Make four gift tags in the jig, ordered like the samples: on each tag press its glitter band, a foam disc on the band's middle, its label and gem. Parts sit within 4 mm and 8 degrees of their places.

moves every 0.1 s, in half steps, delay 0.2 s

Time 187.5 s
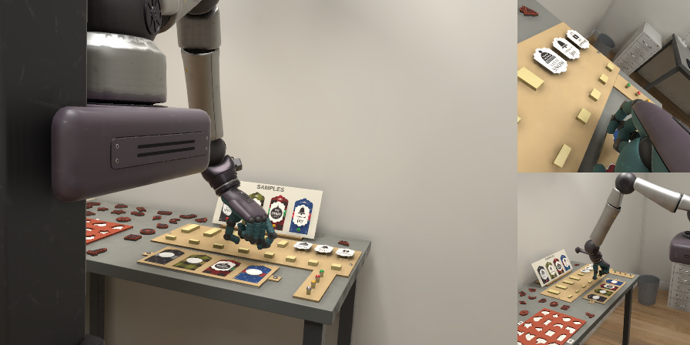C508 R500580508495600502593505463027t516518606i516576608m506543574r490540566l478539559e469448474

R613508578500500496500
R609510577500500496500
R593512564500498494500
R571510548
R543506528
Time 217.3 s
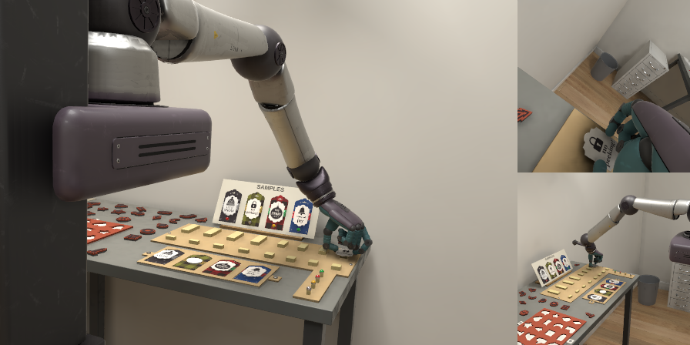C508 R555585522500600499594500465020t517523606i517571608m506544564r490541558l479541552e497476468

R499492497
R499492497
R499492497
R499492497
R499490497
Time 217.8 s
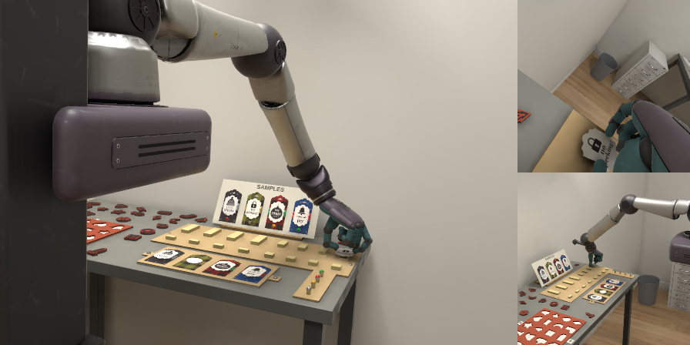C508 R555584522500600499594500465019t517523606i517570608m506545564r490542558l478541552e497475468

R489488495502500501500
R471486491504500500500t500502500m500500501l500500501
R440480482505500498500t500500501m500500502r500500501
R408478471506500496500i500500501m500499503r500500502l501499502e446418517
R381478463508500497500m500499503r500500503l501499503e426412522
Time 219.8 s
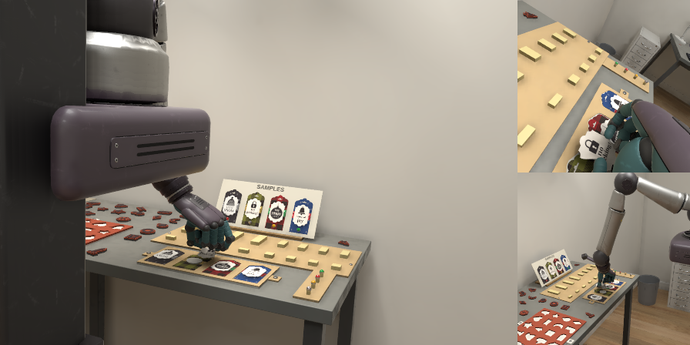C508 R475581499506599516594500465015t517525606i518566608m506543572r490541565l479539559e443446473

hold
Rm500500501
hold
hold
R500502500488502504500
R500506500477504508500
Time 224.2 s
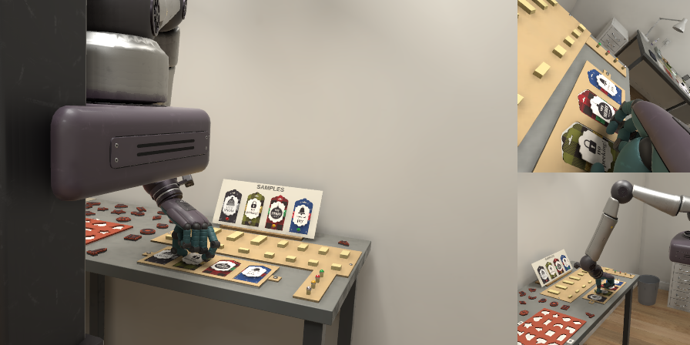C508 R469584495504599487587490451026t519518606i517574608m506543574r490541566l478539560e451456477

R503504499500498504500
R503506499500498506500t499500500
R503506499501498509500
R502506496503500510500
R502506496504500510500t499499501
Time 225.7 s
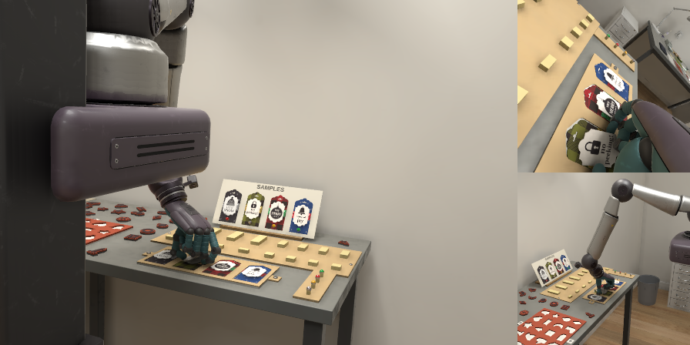C508 R469587495495599490588499452026t516518607i516574608m506543574r490541566l478539560e455455476

Rt501500500
Rt501501500
Rt500501500i500497499m500500499l501500499
R501496498t500503500i501496499m500500497r500500497l501500497
R501494498499502497500
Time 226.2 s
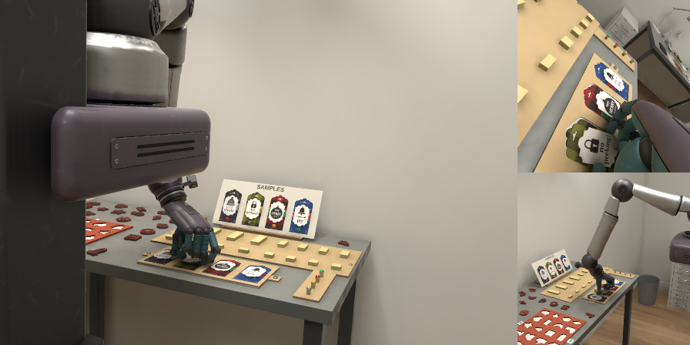C508 R468586495495599490588499452025t517519606i516574608m506543574r490541566l478539560e454455476

R503492499498504495500t500503500m500500497r500500497
R501492498495508491500t500499501i499503501m500500502r500500502l500500502
R501492498494514489500m500500503r500500502l500500502
R500494496494520489500t500497501r500500502
R498494495493526491500t500498500r500500501l500500501
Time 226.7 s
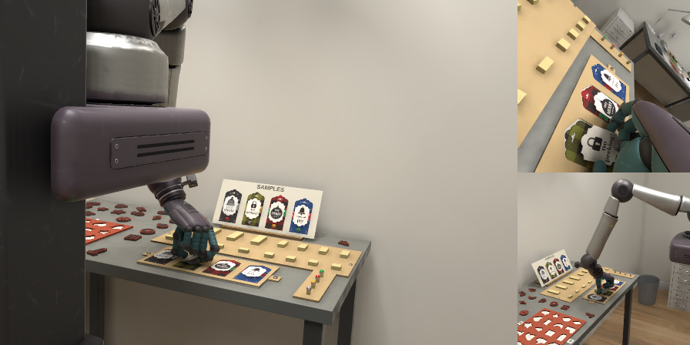C508 R468586495498599488586496450022t517521606i517572607m506543572r490540564l479539558e454455477

R498496495496528494500r500500501e522522505
R500498496497524497500
R502498496499518497500e527514502
Rt499500499
hold
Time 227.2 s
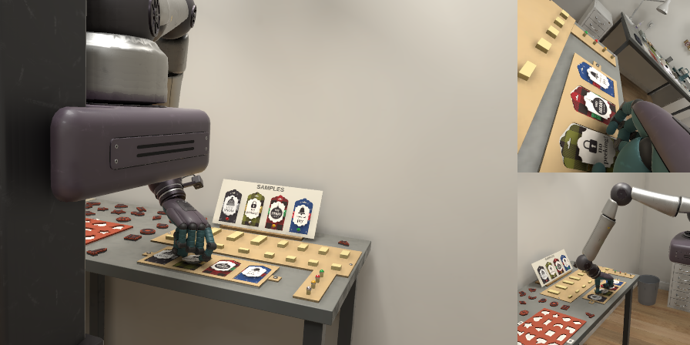C508 R468585495501599485577490437025t517519607i516574608m506544574r490540566l479539559e455459477

Rt500500499
hold
hold
hold
R501502498504496502500
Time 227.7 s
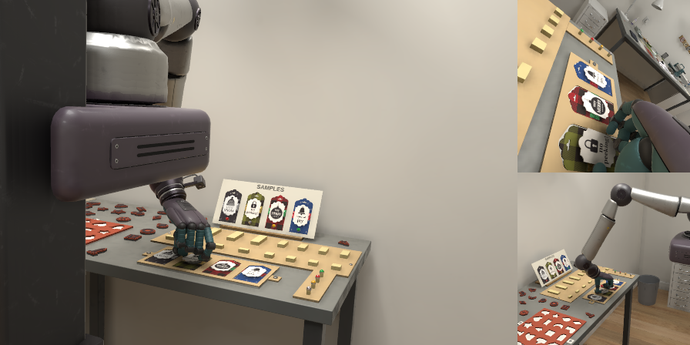C508 R468585495501599485575489434025t516519606i516574608m506544574r490540566l479539559e457460477

R501504498507492505500
R502506496509490506500t501501500
R503506497510490506500
R503504497508492507500
R503502499506496507500t501500501
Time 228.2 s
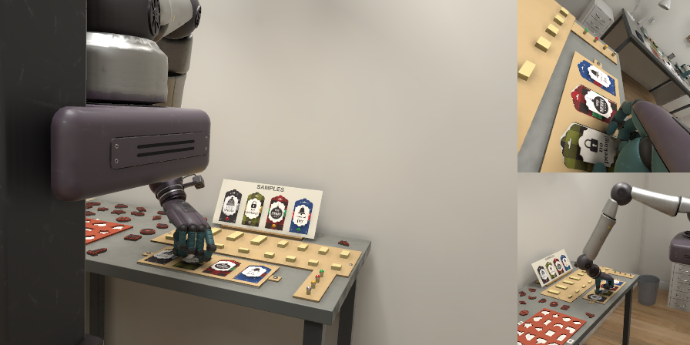C508 R468586495499599487577493437024t517520606i516574608m506544574r490540566l479539559e458459477

R501502498
R499500497
R499500497
R499498497501500498500
R498498499498500495500
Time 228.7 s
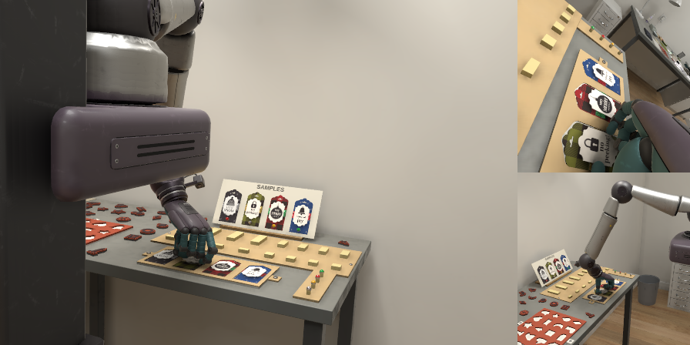C508 R468586495496599491579497439024t518520606i516574608m506544574r490540566l479539559e459457477

R496498498495500491500t499500500
R496496500490500487500
R497496501489500485500t499499500
R498494499
hold
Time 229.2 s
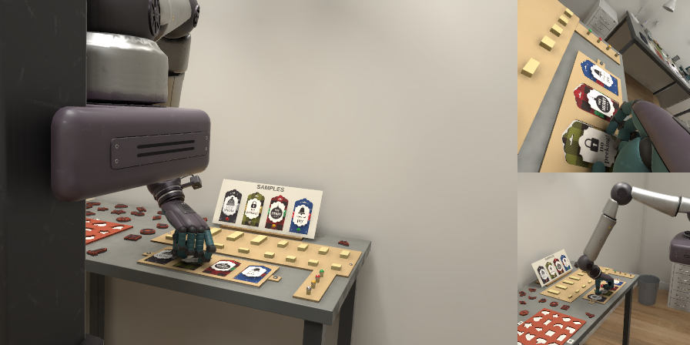C508 R468586495501599487579491439024t518520607i516574608m506544574r490540566l479539559e457458477

hold
R501500498498500499500
hold
hold
Rt501500500
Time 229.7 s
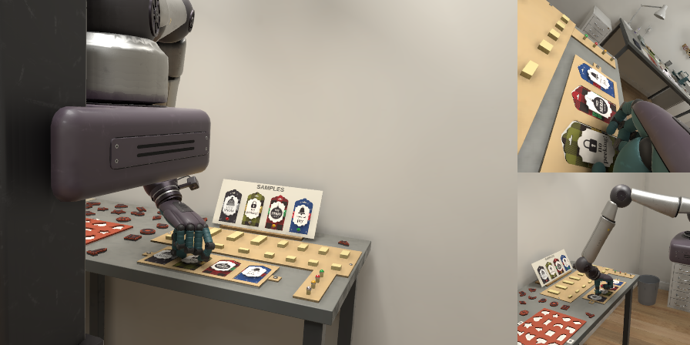C508 R468586495505599484578486439025t517520607i516574608m506544574r490540566l479539559e455461478

Rt501500499
Rt499501500i500498500
Rm500500498r500500498l500500499
R501500498m500500497l500501498
R498500499t500501500r500500497
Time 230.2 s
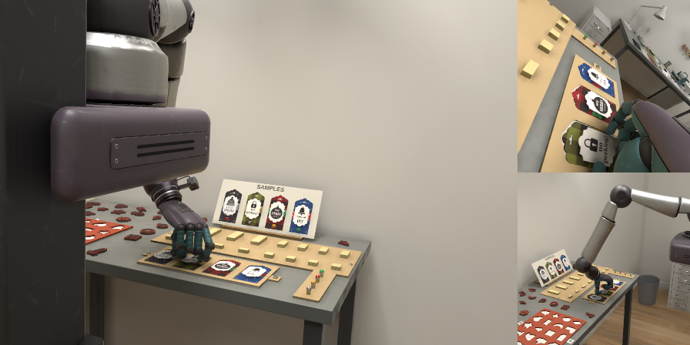C508 R468586495505599484578486439024t517520606i516573608m506544574r490540566l479539559e455461478

Rt500502500i500498500m500500498l501501498
hold
hold
R502500496502500501500i500501500m500500504r500500502l500499503
hold
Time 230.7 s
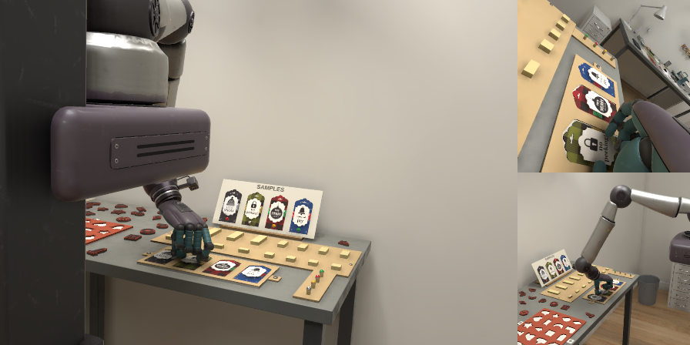C508 R467586495505599484578486439021t517522606i517571608m506544571r490540563l479540557e454461478

Rt500501500m500500503r500500502l500500502
Rr500500502l500500501
hold
hold
R501498498503500497500t500502499i500498499
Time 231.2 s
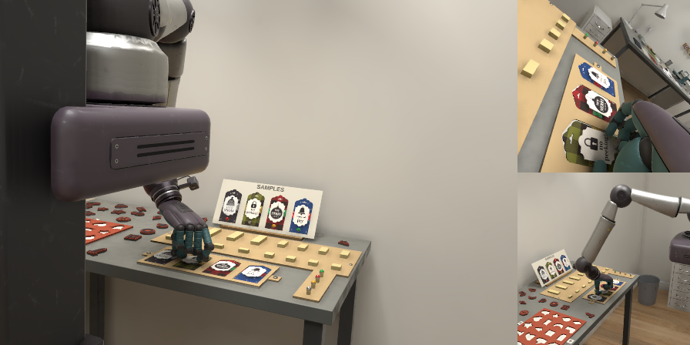C508 R467586495504599485578487439020t517523606i517572608m506543574r490540566l479539560e455461478

R501498498509500495500t500504499i500496499m500500498r500500498l500500498
R498498499511500494500t501506498i501494498m500500497r500500497l501500497
R496498500512502492500t501506499i501495499m500500497
R496498500512502492500i501496499m500500497r500500497l501501497
R496500500512502492500t500503500i500497500m500500497r500500497
R496500500509502493500t500503500i500497500m500500497r500500497l500500498
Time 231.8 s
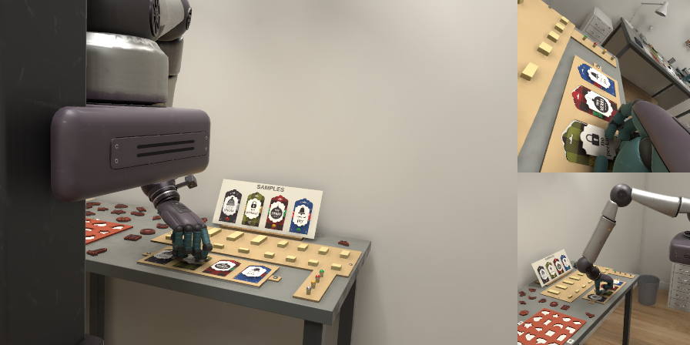C508 R467586496507599489578488438012t517528605i518566606m506544572r490540564l479539557e453460477

R496500500509502493500t500501500i500499500m500500497r500500497l500500498
R496500500507502494500t500503500i500497500m500500497l500500498
R496500500507502494500t501504499i501496499m500500497r500501497l500501498
Ri501496499m500500497l500501498
Rt500497502i500502502m500500508r500500507l500499506
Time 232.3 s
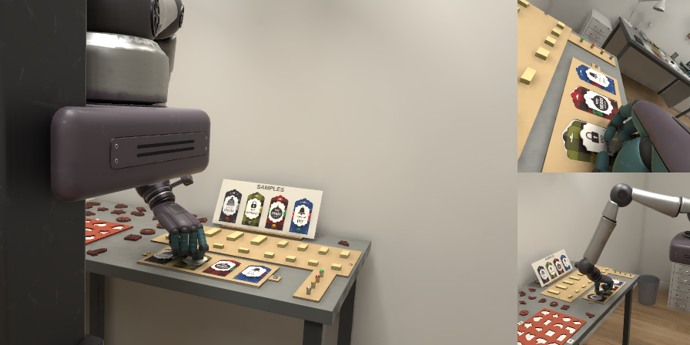C508 R466586496512599496576488436006t517532605i518563606m506544567r490540559l479540554e450459477

Rm500499508
R501498498t499495503i499503502
Rt499497501m500501503
hold
hold
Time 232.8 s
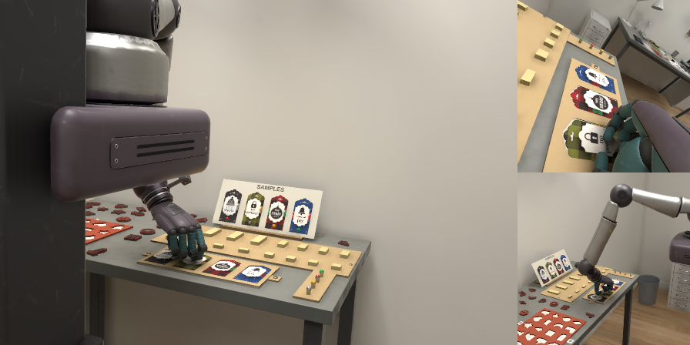C508 R466586497514599498576488436007t518531607i518563608m506543573r490540565l479539559e448459477

hold
R501502498502500501500
R501502498503500503500
R502504496506500507500
R502504496506500507500t501500500
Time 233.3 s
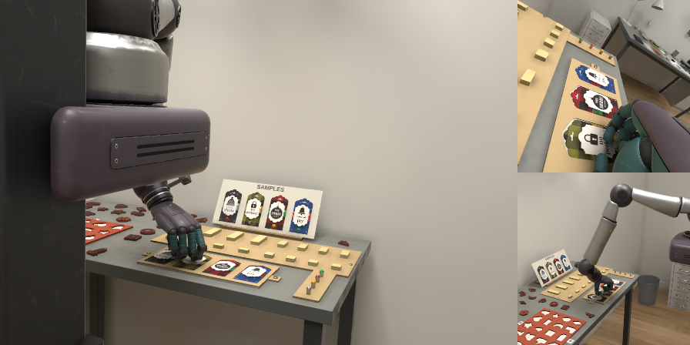C508 R466586497514599498576488436008t517530607i518563608m506544574r490540566l478539559e448459477

R502504496506500507500
R501502498505500504500t501499500i500502500
R499502497505500504500
R498502499504500506500t500496501i499504501
R498500499505500509500t500496500i499505501
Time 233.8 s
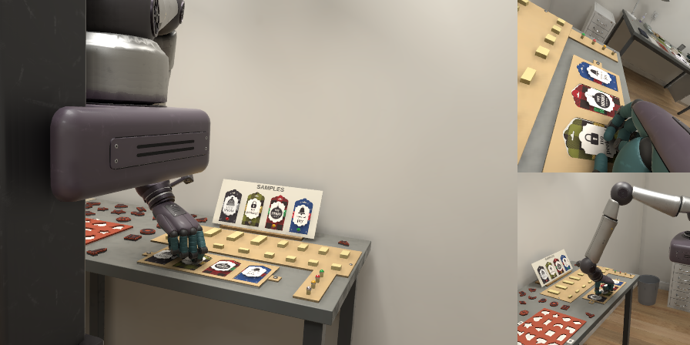C508 R466586497510600502576494435009t518530607i518563607m506544574r490540566l478539559e450457477

R500500500507500514500t499497500
R501500498508500516500i499504502
R501498498510500517500t500501500
hold
hold
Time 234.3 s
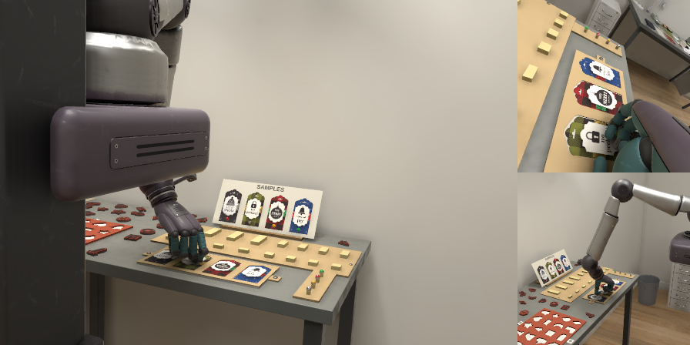C508 R465586497503600506576502435014t517526607i518566607m506544574r490540566l478539559e453455476

Ri499503502
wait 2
R502496496i499502503
R502492496
R501492498498498504500i499501502
R502494501498498506500
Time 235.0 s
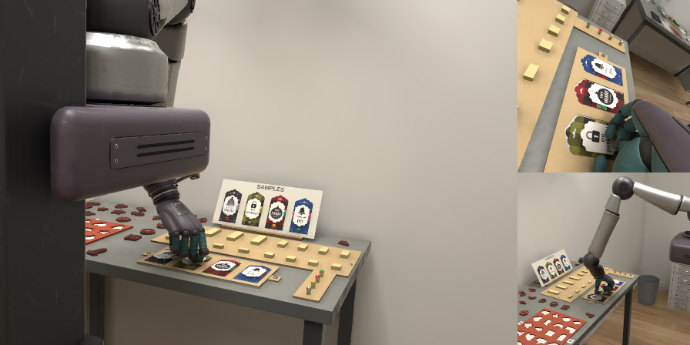C508 R465586498499600509576506435014t518527607i517567608m506544574r490540566l478539559e455452476

R503496510496500509500e515500500
R502496516496500509500i500499500
R500502515i501498499
R501508509i501498498
R499514502499500502500
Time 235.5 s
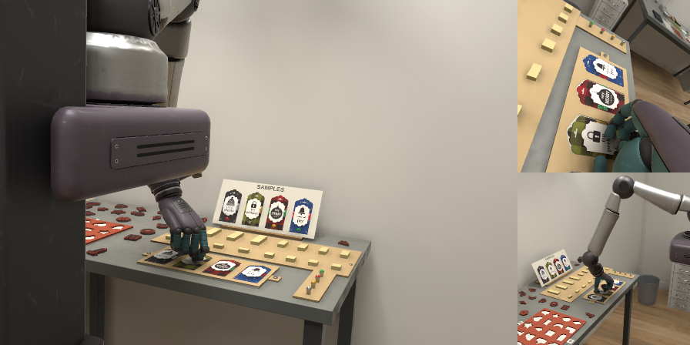C508 R465585499495600507576508435014t518527607i517568610m506544574r490540566l478539559e457452476

R501516498i500500499
hold
hold
Ri499502503
hold
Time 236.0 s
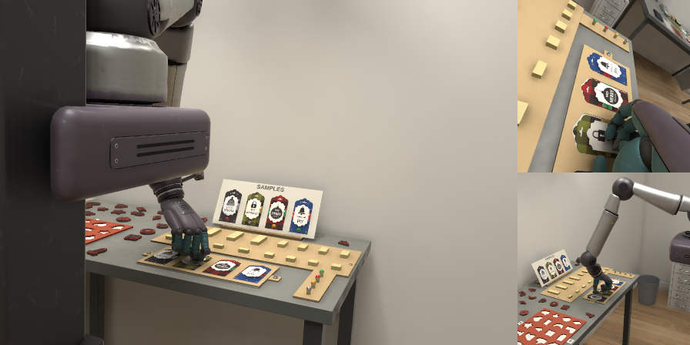C508 R465586500494600506576508435013t518527607i518565605m506544574r490540566l478539559e458454476

Ri499502504
hold
R498502499i499503505
R498492499
R511480494501496503500t500502499i500501502
R534468486500492500500t500509496i501493497m500500498r500500499l500500499
R569462474499488497500t501516493i503485492m500500497r500500497l501500497
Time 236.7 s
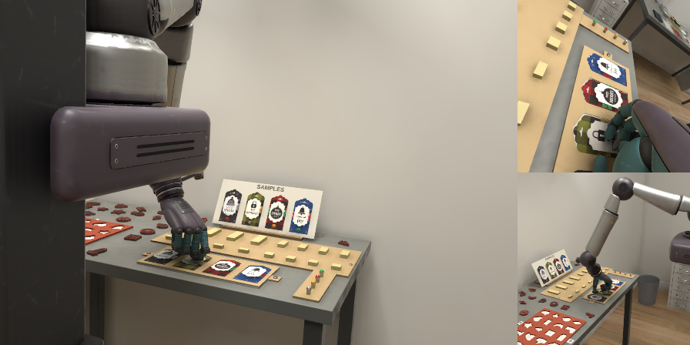C508 R465585500494600506576508435013t518527607i517566608m506544574r490540566l478539559e458453476

R602464462499484497500t502519491i504482490m500500497
R627474454497482497500t500497503i499503503m500500502r500500502l500500501e549460481
R641482450497482497500t499491505m500500502r500500502l500500502e551468482
R646490449497482497500m500500502
R647494447498482495500m500500501r500500501l500500501
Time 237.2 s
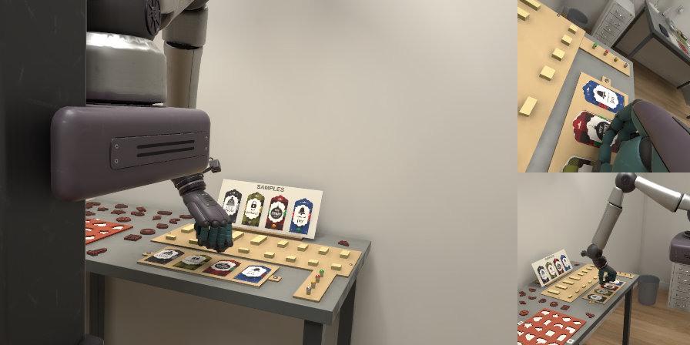C508 R481580495495600504581507442000t518539603i519556605m506544573r491540564l479539558e464446473

R647498447498480495500
R647502447498480495500e550500488
R647506447498480495500e549506490
R647510447498480495500e549514492
R632512452498482495500e546518493
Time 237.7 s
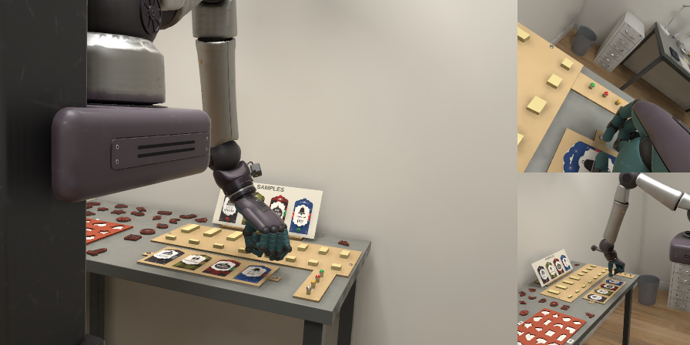C508 R510579485497600502588503453006t517532606i518562608m506544574r491540566l479539559e475442470

R609512460497484497500e536520495
R574508472499488497500e524518499
R542506482
hold
hold
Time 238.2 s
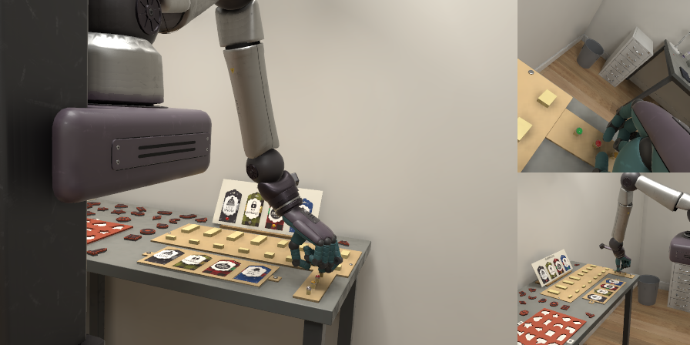C508 R532582477499600500593501464006t517532606i518562608m506544574r491540566l479539559e484446469

hold
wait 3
R500506500
R499514502
R501518503501498498500
R500516500
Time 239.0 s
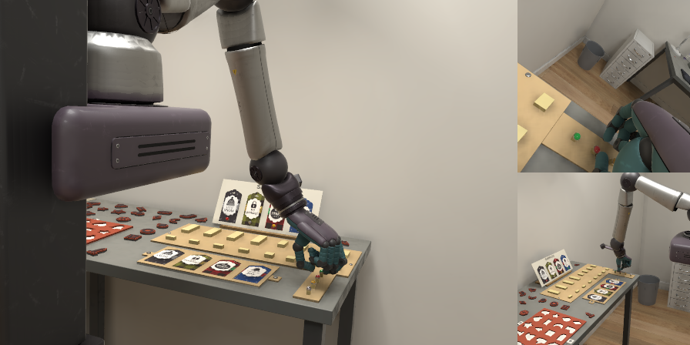C508 R534582477500600500593500464006t517532606i518562608m506544574r491540566l479539559e484446469

R500510500
R501506498
R501504498
hold
hold
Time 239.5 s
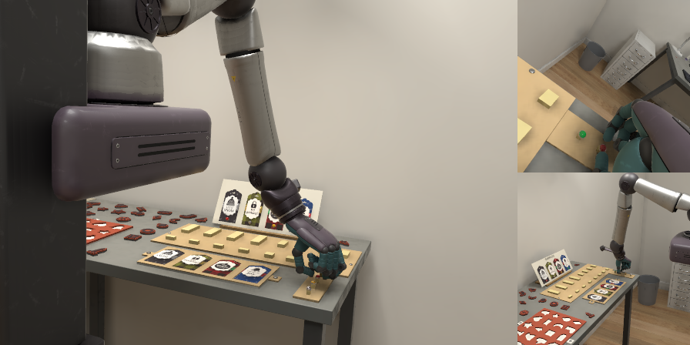C508 R534585477501600500594500465006t517532606i518562608m506544574r491540566l479539559e483449470

Rt500505500i501495500
hold
Ri500495500
Rt500499500i500495500
Rt500497500i500499500
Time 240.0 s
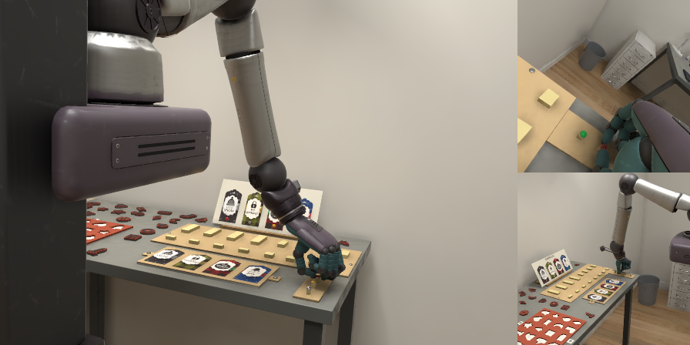C508 R534585477501600500594500465001t517535606i519558608m506544574r491540566l479539559e483450470

Rt500500499i500498498m500500499r499500499
Rt501502498i501497497m500500497r500500497l501500497
Rr500500497
Rt501503499i501496499m500500497r500500497
R498498499t500503500m500500497r500500497l500500498
R498496499t500501500i500497499m500500497r500500497l500500498
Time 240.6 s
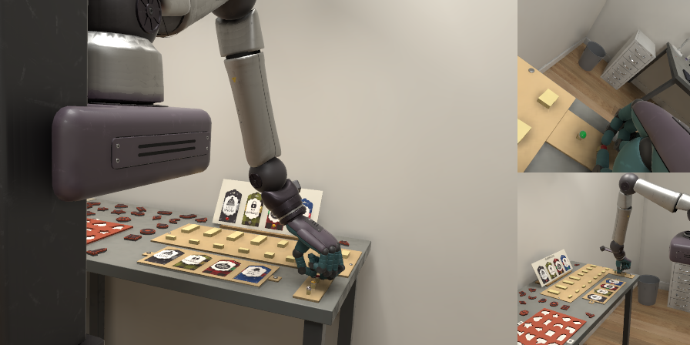C508 R534585477501600500594500465000t518535605i519556607m506544572r490540564l479539557e484450470

Rm500500497l500501498
R498496499t500502499i501496498m500500497r500501498
Rt500503499l500501499
R501496498t500502499i500498499r499501499
R501496498m500500501
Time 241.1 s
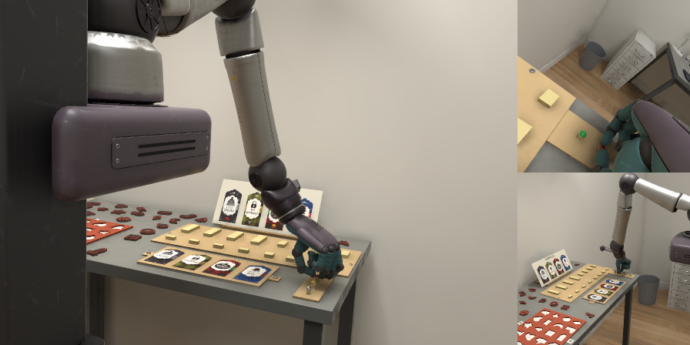C508 R534585477500600500594500465000t518535606i519555608m507544567r490540560l479540554e483449470

R501494498r500500501l500500501
R501492498
R497490497
R482486501
R461482506
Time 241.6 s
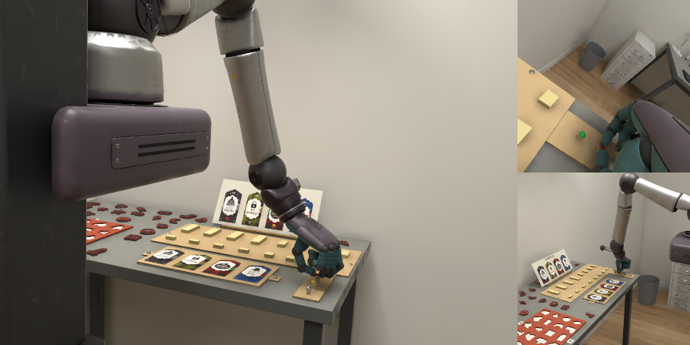C508 R534584477501600500594500465000t518535606i519555608m507544567r490541560l478540554e483449470

R426482513
R396482518
R372486522e426480511
R365490525e422484511
R361494523e425490510
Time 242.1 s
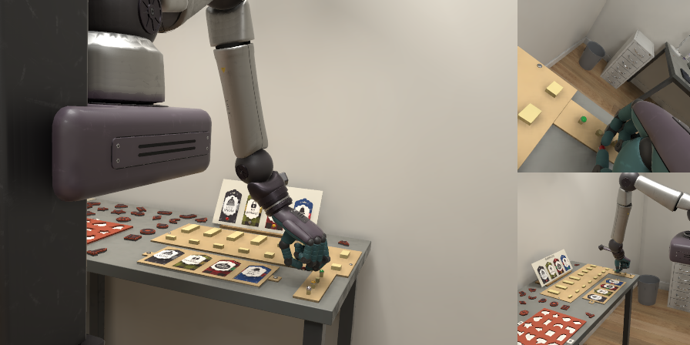C508 R524581479501600501594500465000t518535606i519555608m507544567r490541560l478540555e478445470

R361498523e427496509
R361500523e430500508
R361502523e432506507
R361504523e437510507
R361506523e437514507
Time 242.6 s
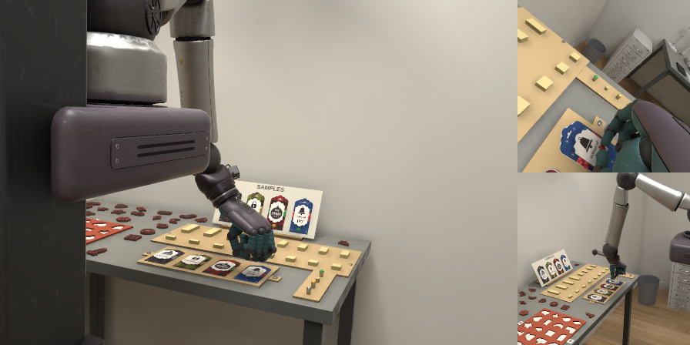C508 R497580484501600500594499465000t518535606i519555608m507544567r490541560l478540555e463443472

R363510524e437520507
R363514524e435526506
R364518522e435534506
R368522522e435540506
R391522518
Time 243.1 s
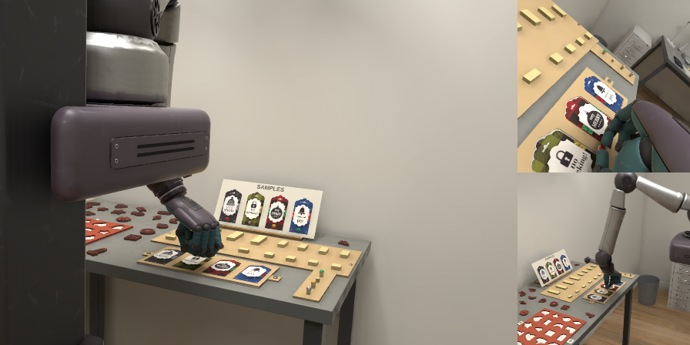C508 R470582490501600500594499465000t518535606i519555608m507544567r490541560l478540555e450445474

R422520511
R457514506
hold
hold
hold
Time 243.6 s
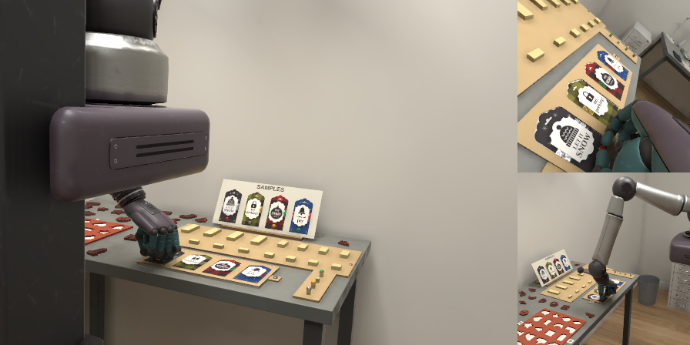C508 R450586493501600500594499465000t518535606i519555608m507544567r490541560l478540555e440452474

hold
R499500497499500502500
R499502497
R499504497
R501504498
Rt500501500i500499500
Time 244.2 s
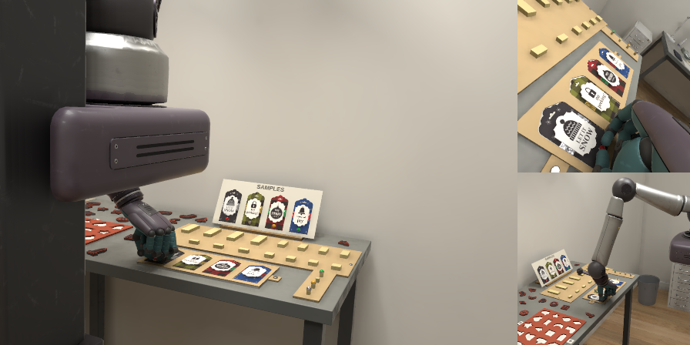C508 R449586493500600500594500465000t518535606i519555608m507544567r490541560l478540555e440453475

Rt500499500i500501500
Rt500496500i500503500
Rt500495502i499505500
Rt500498500
hold
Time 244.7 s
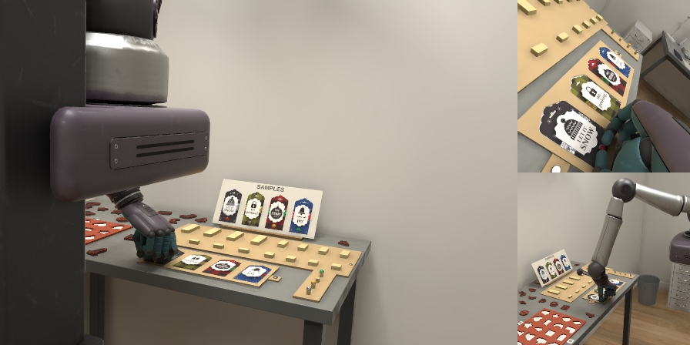C508 R449587493500600500594500465003t518532606i519557607m507544567r490541560l478540555e440453475

Ri500501500
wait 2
R501490498
R501480498
R498480499502502505500i500502500m500500501r500500501l500500501
R494486500503502508500m500500504r500500502l500500502
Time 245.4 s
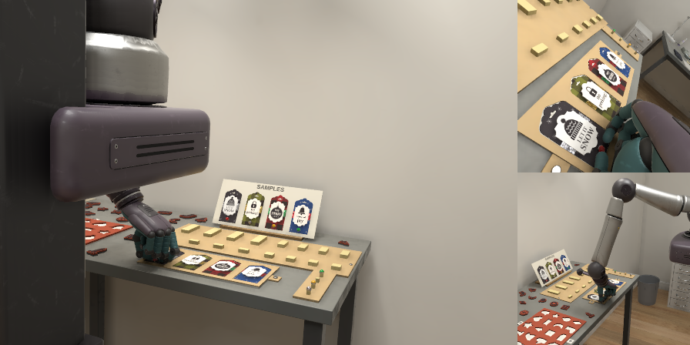C508 R449587493500600500594500465006t518532606i518560607m507544567r490541560l478540555e440453475

R483494504505500513500m500500505r500499504
R475496509505500513500m500500505r500499504l500500502
R475502507504500510500r500500502
R486508503r500500502l501499503
R494514500
